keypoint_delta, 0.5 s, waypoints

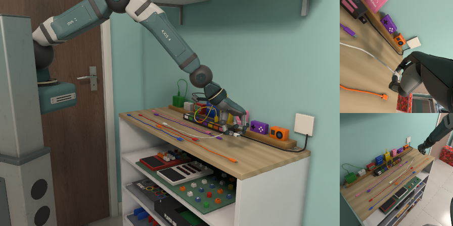R 224 313 935, 9 95 -29, 96 0 29, 4, tips 18 33 106, 18 60 107, 6 44 65. Base. Camera 376, 0 24 97, 100 -1 0

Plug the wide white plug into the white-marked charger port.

R474480621506503514496503516t499501499i500497498m500501499 B500500500
